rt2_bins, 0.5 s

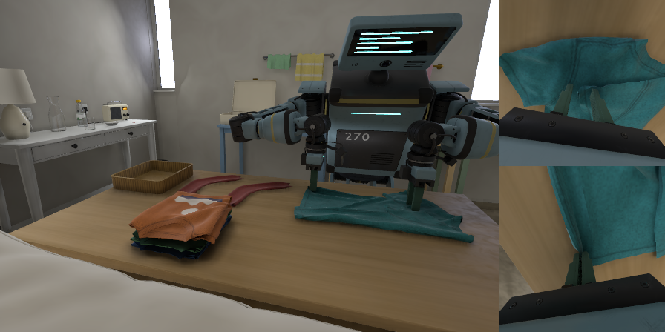R 422 -191 28, -1 -1 -100, 100 -2 -1, 3. L 469 101 21, 0 0 -100, 99 10 0, 33. Base. Camera 1346 -122 354, -92 -29 -27, -31 95 0

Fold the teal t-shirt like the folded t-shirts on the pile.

0 128 128 128 128 128 128 245 128 128 126 128 128 128 179 128 128 128
